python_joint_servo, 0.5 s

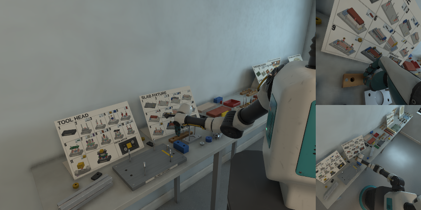R joints 24 34 54 3 -58 52, 475 -622 40, 0 0 -100, 48 -88 0, 3, tips 16 37 124, 23 54 125, 7 56 125, -10 40 59, -21 40 54. Torso joints 462. Base. Camera 149 485 664, 36 -87 -35, -93 -37 -4
arm.servo_j([0.423, 0.599, 0.945, 0.045, -1.008, 0.899])
arm.gripper.move(0.003)
arm.move_thumb(0.016, 0.037, 0.124)
arm.move_index(0.023, 0.054, 0.125)
arm.move_middle(0.007, 0.056, 0.125)
arm.move_ring(-0.010, 0.040, 0.059)
arm.move_little(-0.021, 0.040, 0.054)
torso.move(0.462)
base.move(0.000, 0.000, 0.000)

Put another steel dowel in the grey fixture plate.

arm.servo_j([0.402, 0.623, 1.036, 0.071, -1.081, 0.901])
arm.gripper.move(0.000)
arm.move_thumb(0.015, 0.044, 0.122)
arm.move_index(0.023, 0.051, 0.124)
arm.move_middle(0.006, 0.052, 0.123)
arm.move_ring(-0.010, 0.042, 0.057)
arm.move_little(-0.021, 0.041, 0.052)
